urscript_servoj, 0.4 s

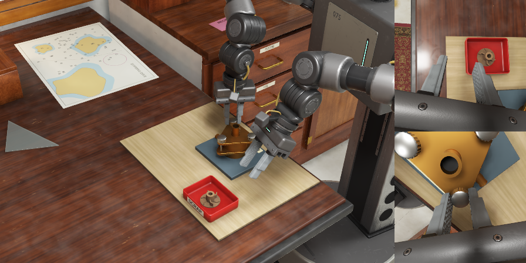R joints 117 2 -118 103 -58 20 -62, 480 -35 100, 0 1 -100, 95 -31 0, 24. L joints 118 37 -110 117 -69 -15 -14, 591 246 180, 56 -2 -83, -3 -100 0, 37. Torso joints 619. Base. Camera 1147 1081 1065, -35 -71 -62, -90 44 1
servoj([2.0441, 0.0422, -2.0572, 1.8007, -1.0115, 0.3544, -1.0857]) # right
rq_move(199) # right
servoj([2.0609, 0.6506, -1.9279, 2.0444, -1.2114, -0.2616, -0.2392]) # left
rq_move(169) # left
set_torso([0.619])
set_base([0.000, 0.000, 0.0000])

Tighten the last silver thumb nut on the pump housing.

servoj([1.9777, 0.0668, -1.9547, 1.7865, -1.1386, 0.3181, -0.1584]) # right
rq_move(219) # right
servoj([2.0633, 0.6501, -1.9269, 2.0452, -1.2133, -0.2595, -0.2377]) # left
set_torso([0.618])
set_base([0.000, 0.000, -0.0003])
